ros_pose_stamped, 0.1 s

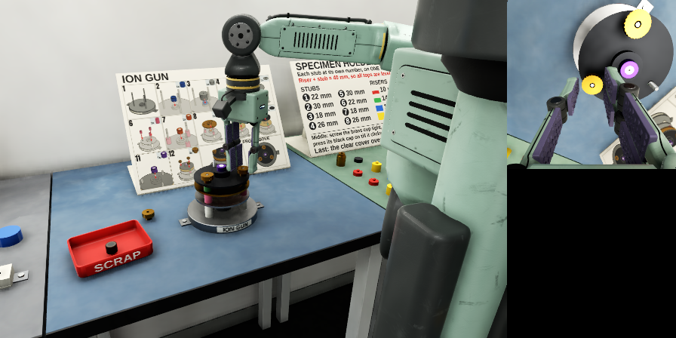R 648 80 127, 0 0 -100, 77 63 0, 30. Base. Camera -15 299 418, 86 -31 -40, -34 -94 1
pose: {position: {x: 0.6475, y: 0.0803, z: 0.1269}, orientation: {x: 0.428, y: 0.904, z: -0.001, w: 0.001}}
gripper: {position: 0.0301}
base: {forward: 0.0000, left: 0.0000, turn_left: 0.000}

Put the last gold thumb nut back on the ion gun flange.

pose: {position: {x: 0.6476, y: 0.0803, z: 0.1339}, orientation: {x: 0.427, y: 0.904, z: -0.001, w: 0.001}}
base: {forward: -0.0001, left: -0.0001, turn_left: 0.000}
